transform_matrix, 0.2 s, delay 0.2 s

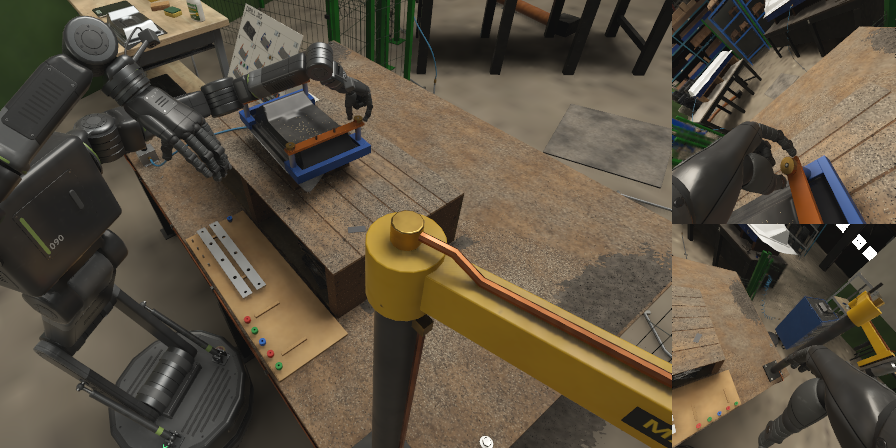R 432 70 638, -1 0 -100, 100 0 -1, 96, tips 15 -12 123, 21 106 124, 4 106 125, -13 107 122, -28 104 102. L 545 632 396, -1 0 -100, -58 -81 0, 5, tips -2 -33 124, 32 -64 125, 6 -44 74, -10 -41 67, -21 -40 60. Base. Camera 885 -399 1090, -27 63 -73, 94 33 -5
right matrix: 0.000 1.000 -0.005 0.432 1.000 0.000 -0.003 0.070 -0.003 -0.005 -1.000 0.638; gripper: 0.096; thumb: 0.015 -0.012 0.123; index: 0.021 0.106 0.124; middle: 0.004 0.106 0.125; ring: -0.013 0.107 0.122; little: -0.028 0.104 0.102
left matrix: 0.812 -0.584 -0.009 0.545 -0.584 -0.812 0.001 0.632 -0.008 0.005 -1.000 0.396; gripper: 0.005; thumb: -0.002 -0.033 0.124; index: 0.032 -0.064 0.125; middle: 0.006 -0.044 0.074; ring: -0.010 -0.041 0.067; little: -0.021 -0.040 0.060
base: 0.000 0.000 0.000

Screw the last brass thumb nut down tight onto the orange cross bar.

right matrix: 0.000 1.000 -0.005 0.431 1.000 0.000 -0.004 0.071 -0.004 -0.005 -1.000 0.638
left matrix: 0.812 -0.583 -0.009 0.545 -0.583 -0.812 0.001 0.633 -0.008 0.004 -1.000 0.396; gripper: 0.015; thumb: 0.017 -0.027 0.124; index: 0.014 -0.069 0.126; middle: 0.006 -0.044 0.075; ring: -0.010 -0.041 0.066
